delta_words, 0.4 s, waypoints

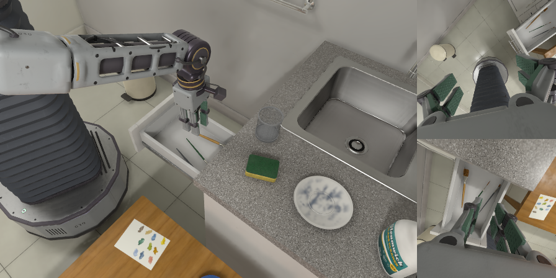R -40 631 521, 2 100 -3, -55 -1 -84, 30. L -257 350 912, 0 100 0, 47 0 -88, 112. Camera 1500, -1 81 59, 100 1 0

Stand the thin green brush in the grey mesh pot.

R right 24 down 157 away 2 cw 21 tipright 1 L away 1 tipaway 0
